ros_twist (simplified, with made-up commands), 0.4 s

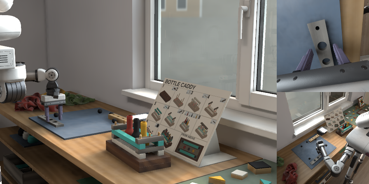R 516 222 37, -1 -1 -100, -100 -1 1, 56. Base. Camera -251 -1673 538, 55 82 -18, 83 -56 0

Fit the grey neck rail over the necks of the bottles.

twist: {linear: {x: 0.000, y: 0.000, z: -0.025}, angular: {x: 0.00, y: 0.00, z: 0.00}}
gripper: {position: 0.016}
cmd_vel: {linear: {x: 0.000, y: 0.000}, angular: {z: 0.000}}
